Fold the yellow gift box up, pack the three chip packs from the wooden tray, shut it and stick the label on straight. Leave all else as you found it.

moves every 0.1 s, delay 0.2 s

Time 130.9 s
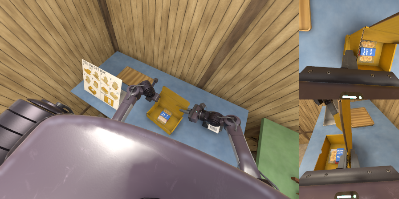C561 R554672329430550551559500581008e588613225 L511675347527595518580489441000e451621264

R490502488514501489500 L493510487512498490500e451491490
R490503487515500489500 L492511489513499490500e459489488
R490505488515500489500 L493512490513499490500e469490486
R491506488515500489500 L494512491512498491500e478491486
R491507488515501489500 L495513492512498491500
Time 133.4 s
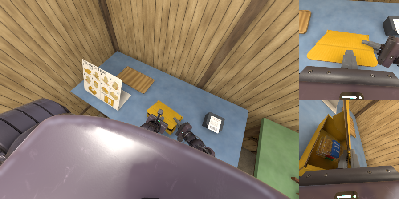C561 R543683314455529584534418546008e575615196 L522663308540574554580500440000e424612235

L501500498
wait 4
L499500500
hold
hold
L500500499
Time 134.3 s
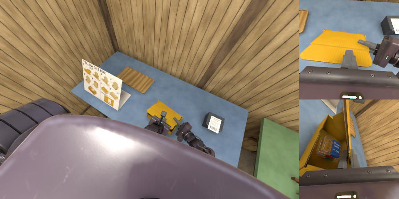C561 R543683314455529584534418546008e575615196 L525663306540574554580500440000e428613234

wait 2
L493514495500503500500
L488528491500505500500
L491534495502504498500
L497537500504502496500
R500495502501501502500 L502539503505501495500
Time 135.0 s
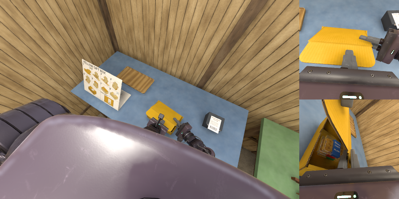C561 R543684313455530584533418547008e575615196 L522671305543573553578500437000e424612235

L506537506507500494500
L512526514508500494500
L516515520508500494500
L513506516505500496500
R496501495 L505500507
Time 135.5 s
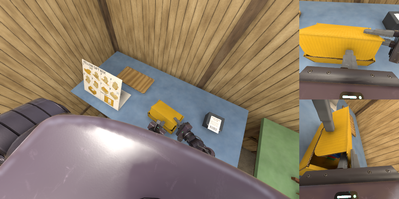C561 R544683315456529585533418546008e575615196 L526687310551561561577500436000e426614239

R495504494504498498500 L500503500
R494508492507498495500 L498507497
R494509492508499494500 L497508496
R495510492508499493500 L497508496
R495510493508499493500 L497508496
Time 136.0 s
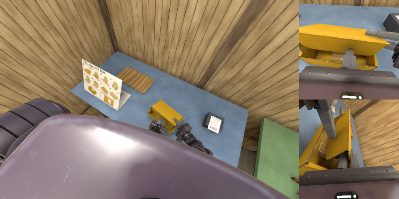C561 R543684314457524587530413539008e574615196 L528691312552558563577500436000e430616241

R495510493507499494500 L497507496
R496507495504499496500 L498504498
hold
hold
hold
